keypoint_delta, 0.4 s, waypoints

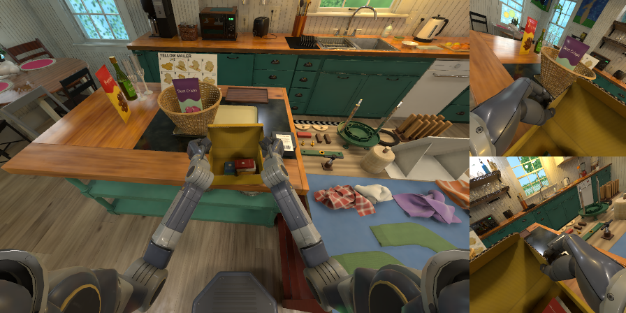R 123 512 520, -45 47 76, 84 -7 54, 2, tips 17 39 124, 24 57 126, 7 54 125, -10 43 56, -22 42 50. L -118 512 513, 41 47 78, 86 7 -50, 1, tips 17 -38 124, 24 -56 126, 7 -53 126, -10 -43 56, -22 -42 51. Base. Head 0 49. Camera 677, 0 76 65, 100 0 0

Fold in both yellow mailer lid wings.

R488519486508520490500521486t498513496i498490497m498490495r500500500l501500500 L513518487491520489499521485t498487495i498510496m499506497r500500500l500500500 B500500500 E500500
